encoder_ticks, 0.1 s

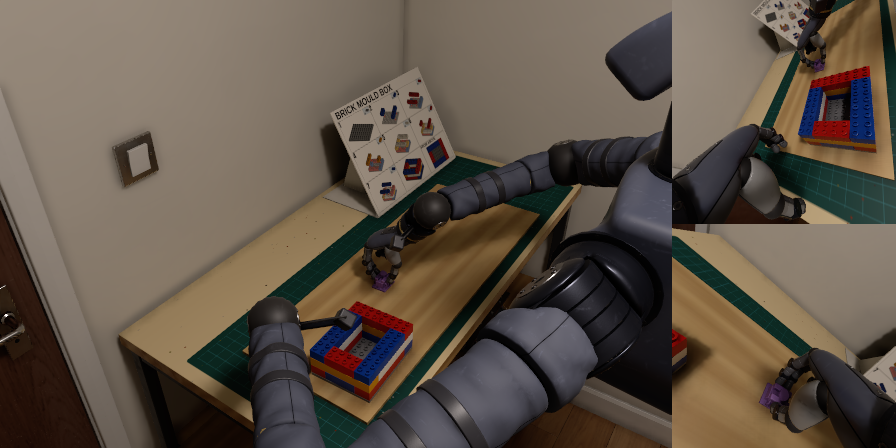R joints 61 31 -83 97 30 -67 67, 572 -76 38, 0 0 -100, 99 13 0, 22, tips 15 27 124, 24 63 125, 7 63 125, -10 41 65, -21 39 59. L joints 37 71 -50 114 74 -49 -3, 480 280 106, 0 0 -100, -77 64 0, 76, tips 15 -1 124, 24 -92 126, 6 -92 125, -10 -40 66, -22 -39 60. Torso joints 765. Camera -77 727 852, 58 -60 -55, -73 -68 -4
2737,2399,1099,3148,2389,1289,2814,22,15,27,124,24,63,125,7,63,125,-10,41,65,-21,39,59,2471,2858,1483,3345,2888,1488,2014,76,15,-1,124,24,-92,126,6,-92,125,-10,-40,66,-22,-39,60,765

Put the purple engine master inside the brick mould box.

2773,2408,1115,3193,2441,1268,2764,6,18,58,113,22,49,120,6,48,119,-10,41,63,-20,39,56,2470,2859,1483,3345,2889,1488,2014,76,15,-1,124,24,-92,125,6,-92,125,-10,-40,66,-21,-39,60,765
